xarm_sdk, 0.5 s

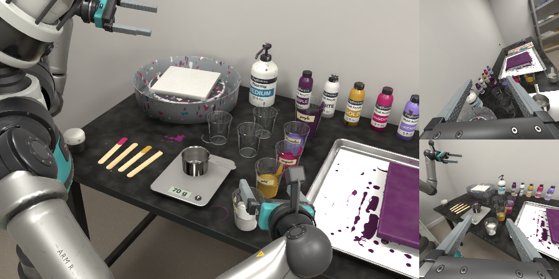R 435 -202 262, 19 93 -32, 96 -24 -14, 80. L 328 376 397, 93 -33 -14, -36 -84 -40, 80. Camera 142 -762 783, 25 79 -56, 96 -29 2
right.set_servo_cartesian([435.3, -201.8, 261.7, -156.8, -69.9, 54.1])
right.set_gripper_position(850)
left.set_servo_cartesian([328.2, 376.4, 396.8, -108.7, -65.0, -92.7])
left.set_gripper_position(850)

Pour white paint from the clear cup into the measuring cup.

right.set_servo_cartesian([452.2, -155.2, 154.2, -173.1, -67.5, 71.9])
